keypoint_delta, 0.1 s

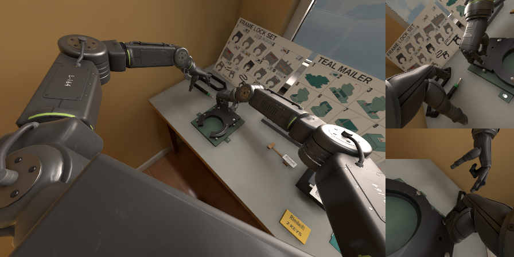R 133 537 478, -8 99 9, -65 -13 75, 0, tips 18 37 67, 14 41 105, 5 37 63, -8 34 55, -19 32 50. L 33 476 549, 0 100 0, -90 0 -44, 81, tips 13 11 103, 20 -89 104, 6 -90 105, -9 -33 55, -18 -33 50. Base. Camera 1367, 0 84 54, 100 0 0

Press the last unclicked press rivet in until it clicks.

R500483502500499499500499499t500500500i499501500m500500501r500499500l500500500 L500500500t499500500i500500500m500500499r500500500l500500500 B500500500
